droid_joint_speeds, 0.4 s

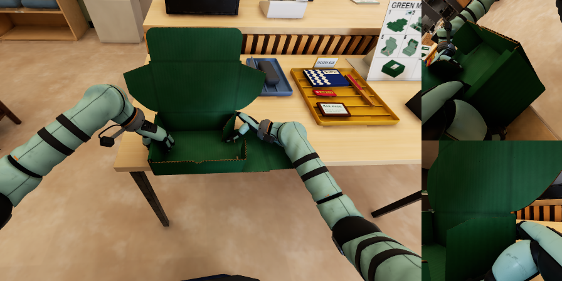R joints 34 27 -7 81 107 -56 1, 596 -130 798, 2 84 -54, 91 21 35, 72, tips 25 -1 104, 17 81 106, 3 86 105. L joints 63 38 -41 85 111 -93 -19, 536 85 797, 0 8 -100, 4 100 8, 18, tips 13 -29 102, 18 -59 105, 4 -60 104. Torso joints 168. Base. Head -8 39. Camera 188 -12 1276, 60 -11 -79, -14 -99 3

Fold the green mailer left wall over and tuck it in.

[0.00, 0.00, 0.00, 0.00, 0.00, 0.00, 0.00, 0.13, 0.000, 0.000, 0.000, 0.000, 0.003, 0.000, 0.000, 0.000, 0.000, 0.00, 0.00, 0.00, 0.00, 0.00, 0.00, 0.00, 1.00, 0.002, -0.021, -0.008, 0.000, 0.013, -0.004, 0.000, 0.012, -0.001, 0.000, 0.000, 0.000, 0.000, 0.00, 0.00]
